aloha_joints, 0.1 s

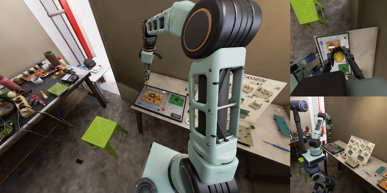R joints -30 34 11 78 -4 67 -57, 483 346 1012, -1 4 -100, 99 12 0, 31. Torso joints 335. Base. Camera -11 162 1463, 56 22 -80, 37 -93 0
[-0.515, 0.591, 0.185, 1.369, -0.077, 1.171, -0.989, 0.23, 0.335, 0.000, 0.000, 0.000]

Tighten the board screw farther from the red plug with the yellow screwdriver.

[-0.438, 0.608, 0.300, 1.359, -0.144, 1.190, -1.453, 0.17, 0.335, 0.000, 0.000, 0.000]
